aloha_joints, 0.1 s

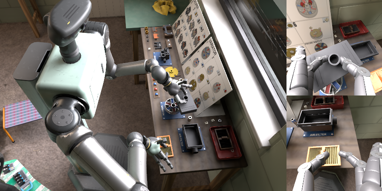R joints 78 38 -132 127 -3 -68 -155, 450 -101 73, 65 17 -74, 24 -97 -1, 23, tips 0 -22 144, 23 100 132, 0 19 146, -23 100 132. L joints -2 13 -3 127 -48 -73 142, 538 180 163, 69 -10 -72, -14 -99 0, 22, tips 0 20 144, 23 -84 143, 0 -19 146, -23 -84 143. Torso joints 792. Base. Camera 386 -576 1231, -7 57 -82, 99 11 0
[-0.041, 0.223, -0.045, 2.219, -0.840, -1.281, 2.481, 0.17, 0.000, 0.020, 0.144, 0.023, -0.084, 0.143, 0.000, -0.019, 0.146, -0.023, -0.084, 0.143, 1.368, 0.669, -2.308, 2.211, -0.049, -1.181, -2.707, 0.18, 0.000, -0.022, 0.144, 0.023, 0.100, 0.132, 0.000, 0.019, 0.146, -0.023, 0.100, 0.132, 0.792, 0.000, 0.000, 0.000]

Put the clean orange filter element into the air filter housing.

[-0.041, 0.223, -0.045, 2.220, -0.840, -1.281, 2.481, 0.06, 0.000, -0.016, 0.123, 0.023, -0.088, 0.140, 0.000, 0.033, 0.106, -0.023, -0.088, 0.140, 1.260, 0.587, -2.207, 2.150, -0.138, -1.244, -2.652, 0.14, 0.000, -0.019, 0.143, 0.023, 0.101, 0.130, 0.000, 0.015, 0.145, -0.023, 0.102, 0.130, 0.792, 0.000, 0.000, 0.000]
